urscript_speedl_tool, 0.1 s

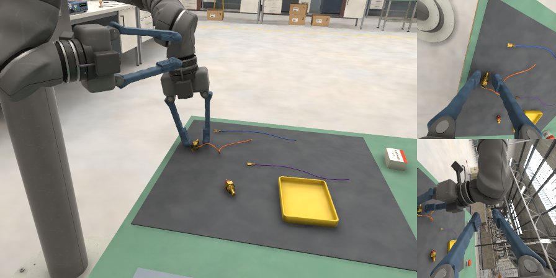R -65 124 595, 81 0 58, 0 -100 0, 30. L -20 344 675, 17 99 -1, 98 -17 -4, 29. Camera 365, 1 46 89, 100 -3 0

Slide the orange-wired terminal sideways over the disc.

speedl(in_tool([0.000, 0.000, 0.000, 0.00, 0.00, 0.00]), a=5) # right
rq_move(193) # right
speedl(in_tool([-0.001, 0.030, -0.163, 0.00, 0.00, 0.00]), a=5) # left
rq_move(195) # left
